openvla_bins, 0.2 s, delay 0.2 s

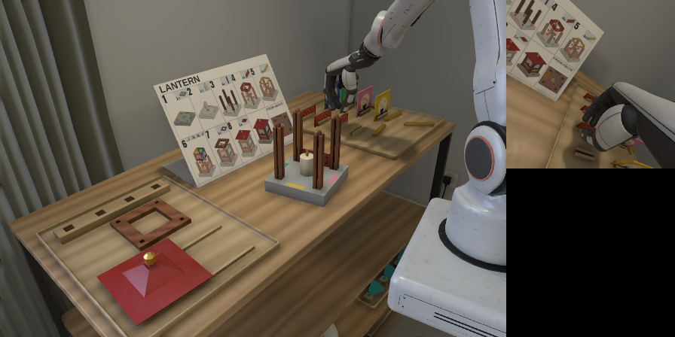R 279 -203 1295, 6 84 55, -59 -41 69, 13, tips 21 49 176, 34 84 178, 9 83 178, -14 57 94, -30 55 84. Base. Camera 585, -6 -87 -49

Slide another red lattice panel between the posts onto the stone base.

128 130 141 127 120 123 24 128 128 128 128 128 128 128 128 128 128 128 128 128 128 128 128 128 128
